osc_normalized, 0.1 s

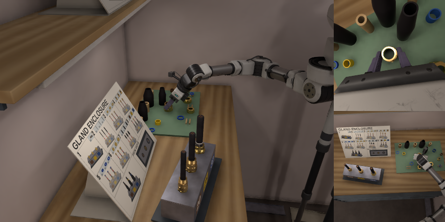R 868 -85 38, 57 -7 -82, -12 -99 0, 42. Base. Camera 563 1127 708, 22 -84 -49, -97 -24 -1

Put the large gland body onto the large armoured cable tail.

[-0.032, 0.063, 0.050, 0.000, 0.000, 0.007, 0.43, 0.000, 0.000, 0.000]
